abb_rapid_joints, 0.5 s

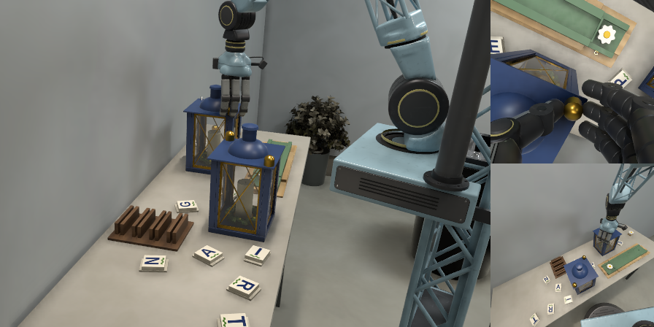R joints -14 21 -23 118 12 43 -147, 610 -51 235, 0 0 -100, -65 76 0, 22, tips 0 -22 175, 30 20 177, 0 23 178, -30 21 177. Torso joints 580. Camera -131 1209 651, 44 -81 -38, -87 -50 7
MoveAbsJ [-14.3,21.3,-23.1,118.0,11.9,42.8,-146.9], vmax, fine, tool0;
g_MoveTo 21.9;
Set_thumb [0.0,-22.2,175.1];
Set_index [30.3,20.5,176.9];
Set_middle [0.0,22.9,178.0];
Set_ring [-30.3,20.6,176.9];
Set_torso [579.8];

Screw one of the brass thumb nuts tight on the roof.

MoveAbsJ [-18.8,22.1,-28.5,118.1,15.0,43.1,-130.6], vmax, fine, tool0;
g_MoveTo 6.2;
Set_thumb [0.0,-12.8,171.9];
Set_index [30.3,17.3,175.9];
Set_middle [0.0,16.3,176.1];
Set_ring [-30.3,17.5,175.9];
